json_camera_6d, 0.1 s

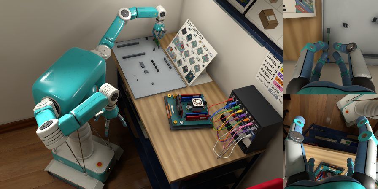R -155 139 1336, -6 68 73, 18 -71 68, 126, tips 0 -73 123, 72 0 123, 0 72 123, -72 0 123. L 125 -446 2082, -5 68 74, -35 68 -65, 19, tips 0 16 123, 16 0 123, 0 -16 123, -16 0 123. Base. Camera 1326, 5 -68 -73
{"right": {"position": [-0.155, 0.139, 1.336], "rotation": [-0.982, -0.168, 0.082, 0.179, -0.714, 0.677], "gripper": 0.126, "thumb": [0.000, -0.073, 0.123], "index": [0.072, 0.000, 0.123], "middle": [0.000, 0.072, 0.123], "ring": [-0.072, 0.000, 0.123]}, "left": {"position": [0.125, -0.446, 2.082], "rotation": [0.935, 0.288, -0.206, -0.351, 0.679, -0.645], "gripper": 0.019, "thumb": [0.000, 0.016, 0.123], "index": [0.016, 0.000, 0.123], "middle": [0.000, -0.016, 0.123], "ring": [-0.016, 0.000, 0.123]}, "base": [0.000, 0.000, 0.000]}

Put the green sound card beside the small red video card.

{"right": {"position": [-0.155, 0.139, 1.336], "rotation": [-0.982, -0.168, 0.081, 0.179, -0.714, 0.677], "gripper": 0.126, "thumb": [0.000, -0.073, 0.123], "index": [0.072, 0.000, 0.123], "middle": [0.000, 0.072, 0.123], "ring": [-0.072, 0.000, 0.123]}, "left": {"position": [0.121, -0.461, 2.110], "rotation": [0.912, 0.334, -0.240, -0.408, 0.664, -0.627], "gripper": 0.019, "thumb": [0.000, 0.016, 0.123], "index": [0.016, 0.000, 0.123], "middle": [0.000, -0.016, 0.123], "ring": [-0.016, 0.000, 0.123]}, "base": [0.000, 0.000, 0.000]}
